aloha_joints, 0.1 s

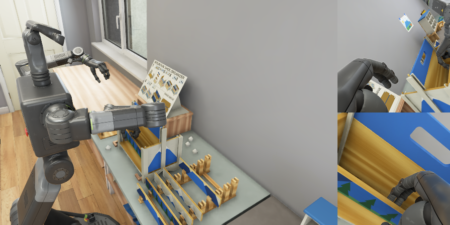R joints 91 15 -114 125 41 -86 121, 348 4 963, 1 5 -100, 100 -1 1, 33, tips 15 23 125, 23 70 125, 6 70 125, -10 41 68, -21 39 59. L joints 107 103 -97 111 146 -61 -62, 335 355 1183, 25 -43 -87, -43 75 -50, 60, tips 15 -9 124, 24 -84 125, 6 -84 125, -10 -40 66, -21 -39 60. Torso joints 384. Base. Camera -61 -988 1719, 48 73 -49, 85 -53 4
[1.874, 1.802, -1.694, 1.944, 2.542, -1.064, -1.090, 0.62, 0.015, -0.009, 0.124, 0.024, -0.084, 0.125, 0.006, -0.084, 0.125, -0.010, -0.040, 0.066, -0.021, -0.039, 0.060, 1.581, 0.269, -1.984, 2.188, 0.711, -1.493, 2.118, 0.34, 0.015, 0.023, 0.125, 0.023, 0.070, 0.125, 0.006, 0.070, 0.125, -0.010, 0.041, 0.068, -0.021, 0.039, 0.059, 0.384, 0.000, 0.000, 0.000]

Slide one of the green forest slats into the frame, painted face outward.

[1.871, 1.803, -1.701, 1.943, 2.543, -1.061, -1.099, 0.62, 0.015, -0.010, 0.124, 0.024, -0.084, 0.125, 0.006, -0.084, 0.125, -0.010, -0.040, 0.066, -0.021, -0.038, 0.059, 1.579, 0.241, -1.962, 2.160, 0.726, -1.457, 2.127, 0.34, 0.015, 0.023, 0.125, 0.023, 0.070, 0.125, 0.006, 0.070, 0.125, -0.010, 0.041, 0.067, -0.021, 0.039, 0.060, 0.387, 0.000, 0.000, 0.000]
